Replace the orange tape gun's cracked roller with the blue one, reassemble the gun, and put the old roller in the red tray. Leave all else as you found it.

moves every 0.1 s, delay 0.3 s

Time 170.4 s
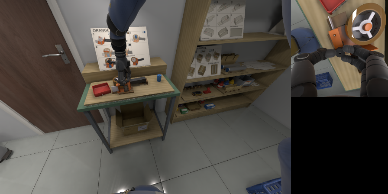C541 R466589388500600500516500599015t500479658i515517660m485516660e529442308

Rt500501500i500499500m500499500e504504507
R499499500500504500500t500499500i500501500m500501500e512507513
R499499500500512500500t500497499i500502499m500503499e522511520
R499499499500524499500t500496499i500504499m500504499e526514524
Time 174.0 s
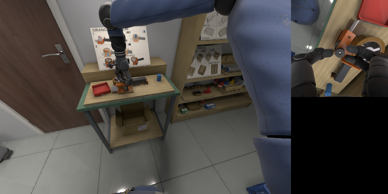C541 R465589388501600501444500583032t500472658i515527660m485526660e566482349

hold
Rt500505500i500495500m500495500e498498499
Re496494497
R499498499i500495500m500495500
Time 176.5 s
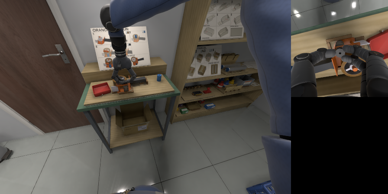C541 R466589388500600501401500486015t500479658i515517660m485516660e561468340

R499498499500447500500
R499498499500447500500e488484486
R499499499500447500500
R499499499500447500500e486485485
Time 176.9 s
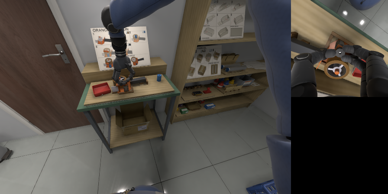C541 R466589388500600500439500421015t500479658i515517660m485516660e557460334

R499499499500447501500
R500498499501448501500
R500498499501447500500e482486484
R499498499501446500500
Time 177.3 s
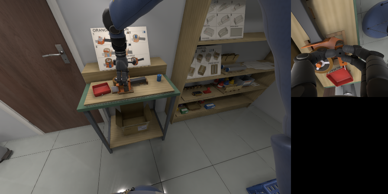C541 R466589388499600499513499401014t500479658i515517660m485516660e551454327

R498498499500445500500e478488483
R499499500500445500500
R499498500500445500500
R499498499500445501500e477491483
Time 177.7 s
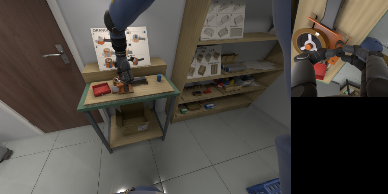C541 R466589388500600499580500440014t500479658i515517660m485516660e543448320

R499499499500445501500
R500498499501446500500
R499498500500446500500
R499498500500448500500e482498491
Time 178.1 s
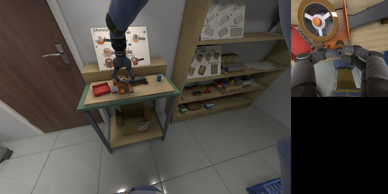C541 R466589388500600499598500517014t500479658i515517660m485516660e533443311

R499499500500450500500e492500497
R500499500500453501500e501502502
R500499500500459501500e509504509
R499499500500469500500e513505512
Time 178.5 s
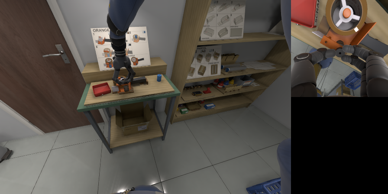C541 R466589388501600500558500581014t500479658i515517660m485516660e525441306

R499499500500483500500
hold
hold
hold
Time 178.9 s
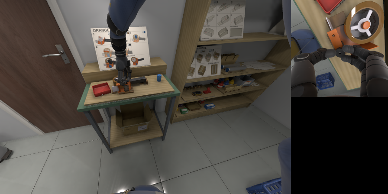C541 R466588388500600500516500599014t500479658i515517660m485515660e529442308

Rt500505498i500496498m500496498e504504507
R499499500500502500500t500501500i500499500m500499500e509505511
R499499500500509500500t500499500i500501500m500501500e518509518
R499499499500519500500t500498500i500503500m500503500e526513525
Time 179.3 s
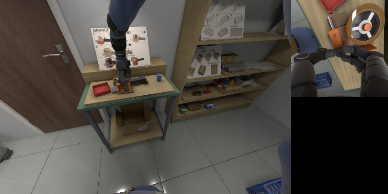C541 R466588388500600500515500599015t500479658i515517660m485515660e530442309

R500499500500535500500t500497500i500504500m500504500
R499499500500549499500t500495500i500507500m500507500
R498500499500555499500t500493501i500508500m500509500
R498499498500557500500t500494500
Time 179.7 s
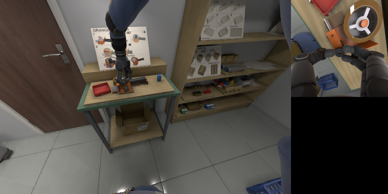C541 R466589388500600500541500591020t500475659i515519660m485518660e539445316

R500499498500556500500t500499499
R500499499500554500500t500502499i500501500
R499500499499552499500
R499500499499552499500e512518518
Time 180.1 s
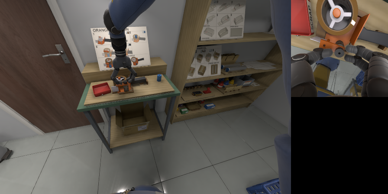C541 R466588388500600500595500532035t500469659i515527660m485526660e549451325

R498499499500553499500
R499498499500553500500
R499500499500552500500e512519517
R499500499500552499500
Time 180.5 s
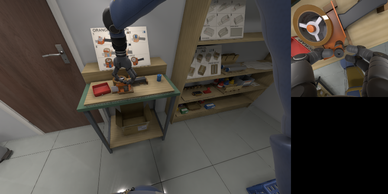C541 R466588388500600499589500455033t500472659i515527660m485527660e555459332

R498499498500551499500
R499499498500550499500
R500499500500550500500e507517513
R499499499500548500500
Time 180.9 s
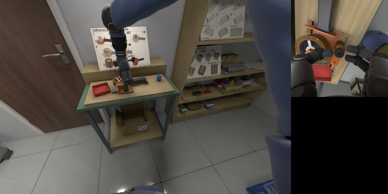C541 R466589388499600500533500406033t500472659i515527660m485527660e561466339

R498499499500545500500e501509507
R499500499500543499500
R499499499500544499500e502512508
R499500499500547500500
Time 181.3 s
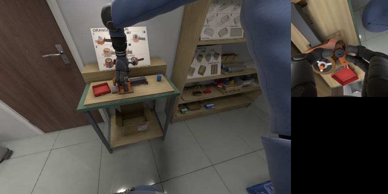C541 R466589388499600500463500407033t500472659i515527660m485527660e564472343

R499499499500550500500e504517511
R499499499499551500500
R499499499500550500500e502517510
R499500499500550500500
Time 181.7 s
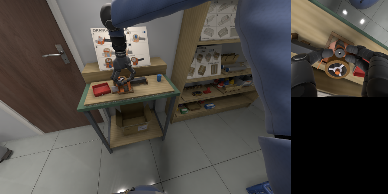C541 R466589388500600501412500452033t500472659i515527660m485527660e566478347

R499499498500551500500e501515509
R499499499500551500500
R499499499500550499500
R499500499500546499500e497503501
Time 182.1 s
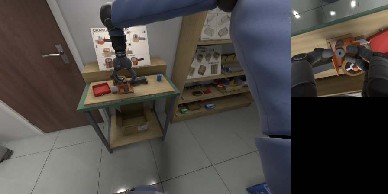C541 R466589388500600501403500526033t500472659i515527660m485527660e568484350

R498499499500539500500e493483491
R498498498500526500500e494480489
R499498499500511500500
hold
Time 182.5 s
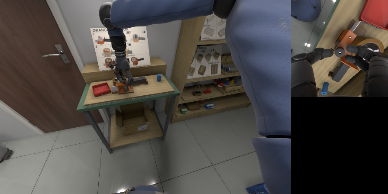C541 R466589388501600501440500580033t500472659i515527660m485527660e566484350

R500499500
R500498499500500500500
hold
hold
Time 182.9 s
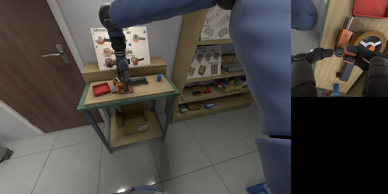C541 R466589388501600500449500586033t500472659i515527660m485527660e566481349

hold
R499498499
hold
hold
hold
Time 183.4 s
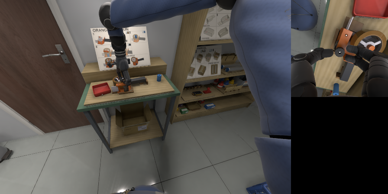C541 R466588388501600500449500586033t500472659i515527660m485527660e566481349

Rt500505500i500495500m500495500
Re499496498
Ri500495500m500495500e498493496
Rt500503500i500495500m500494500
Ri500495500m500495500
Rt500503500i500495500m500495500
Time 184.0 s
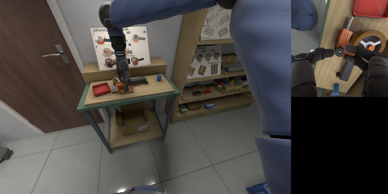C541 R466588388501600500449500586025t500476659i515523660m485523660e565479348

Rt500498500i500495500m500494500
Ri500500499m500495500
Rt500501499i500499499m500499499
Rt500505498i500497498m500499498
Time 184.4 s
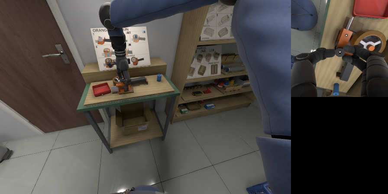C541 R466588388501600500449500586018t500478659i515518661m485517661e565479348

Rt500507497i500494498m500496497
Rt500505498i500495498m500496498
R499499499t500505498i500494498m500495498
hold
R499499499500498500500e498498498
R499499499500491500500e496491494
R499499499500481500500
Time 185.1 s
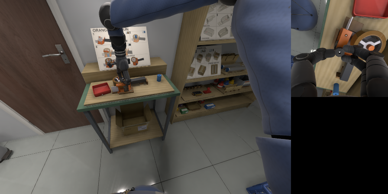C541 R466588388501600500449500586016t500478658i515518660m485516660e565479348

R499499499500467500500e495488493
R499499499500455500500t500506498i500494497
R499499498500452500500t500507497m500495497
R499499498500455500500i500493496m500494497
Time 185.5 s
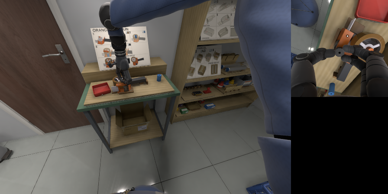C541 R466588388500600500433500574016t500478658i515517660m485515660e564474345

R499499499500456500500t500507497
R499499499500454500500
R499499499501451500500
R500499499501449500500e491486488
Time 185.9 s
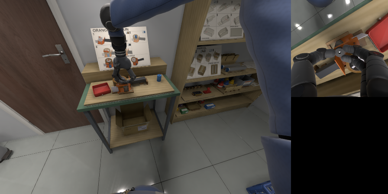C541 R466588388500600500401500515016t500478658i515517660m485515660e562469341

R500499499500448500500
R500499499500447500500e488485487
R499499499500447500500
R499499500501447500500e485484486
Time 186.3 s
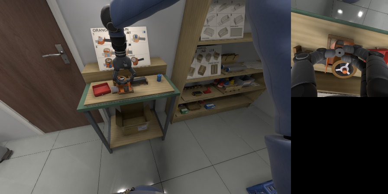C541 R466588388500600501417500445016t500478658i515517660m485515660e559463336

R499499500501447500500
R499499500501447500500
R499499499500448500500e483487484
R499499499500447500500
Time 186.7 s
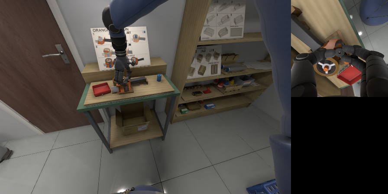C541 R466588388499600500481500402016t500478658i515517660m485515660e553455329

R499498499501446500500
R499498500501445501500e480487484
R499499500500445500500
R499499499500445500500
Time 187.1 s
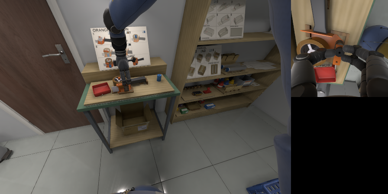C541 R466588388500600499556499417016t500478658i515517660m485515660e546449322

R499499499501445500500
R500498500501445501500e477492482
R500498500500445501500
R499499499500445500500
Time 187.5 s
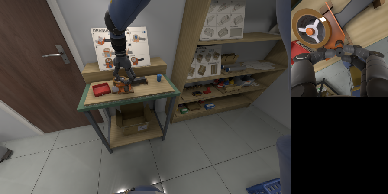C541 R466588388500600499599499484016t500478658i515518660m485515660e536444314

R499499500500446500500
R499499500500449500500e489500496
R499498499500453500500e501501503
R500499499500459500500e510503510
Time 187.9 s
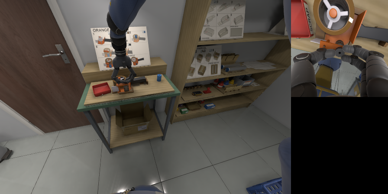C541 R466588388501600499579500561015t500478658i515517660m485515660e526441306

R500499499500468500500e514505512
R499498499500483500500e513505511
R499496499
R499495499t500506498i500492496m500495498e508503507
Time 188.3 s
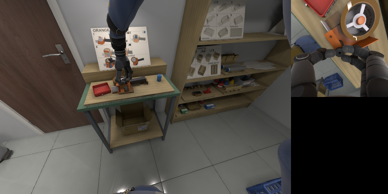C541 R466588388501600500525500597015t500478658i515517660m485515660e529442308

R499495499t500504499i500494497m500496499e508503508
Rm500496498
hold
hold
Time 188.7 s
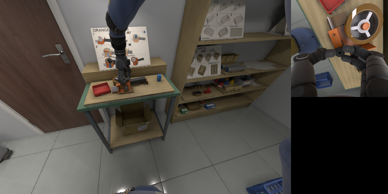C541 R466587388501600500516500599015t500478658i515517660m485515660e533442310

hold
hold
hold
R499500499
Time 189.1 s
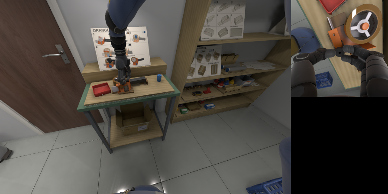C541 R466587388501600500516500599016t500478658i515517660m485515661e533442310

hold
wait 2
R499493499e505501502
R501487499500501500500e511500503
R508486497500507500500e521500506
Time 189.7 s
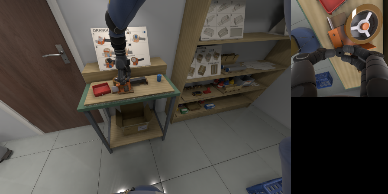C541 R466587388501600500516500599016t500478658i515517660m485515661e533442310

R517492495500514500500e532503512
R527508493500523500500e544511523
R535524492500530500500t500505498i500493496e555524535
R537534492500532500500t500506498i500492496m500495498e561534542
